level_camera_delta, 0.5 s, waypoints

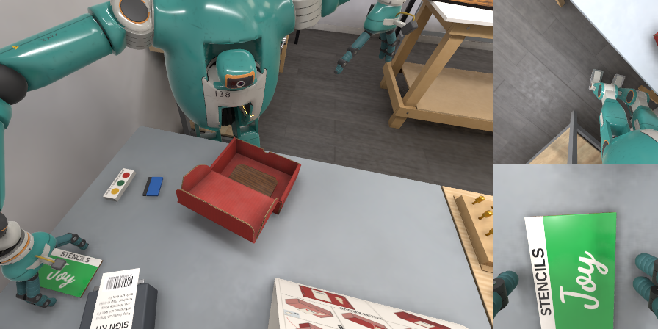R -412 577 141, 1 100 -1, -21 -1 -98, 105, tips 0 -61 146, 12 61 147, -12 61 147. L 330 303 612, 0 100 1, -89 0 -45, 126, tips 0 88 137, 12 -88 138, -12 -87 138. Base. Camera 607, 2 78 63, 100 -2 0

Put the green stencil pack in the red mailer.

R496510502500499500501t500500500i500500500m500500499 L501499500t500500500i500499500m500500500 B500500500
